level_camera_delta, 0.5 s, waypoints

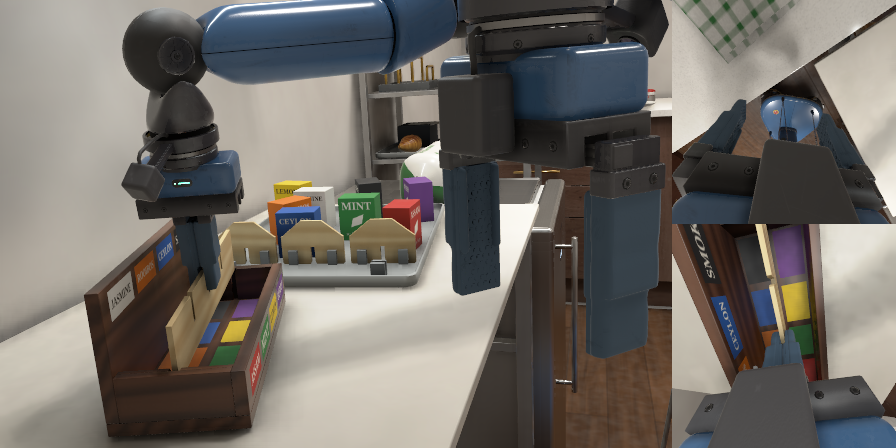R -150 194 657, 0 99 17, 100 1 -2, 4. L 95 123 331, 0 100 0, -42 0 91, 94. Base. Camera 287, -2 23 97, 100 8 0

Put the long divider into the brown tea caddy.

R500514499500500500496 L500500501 B500500500
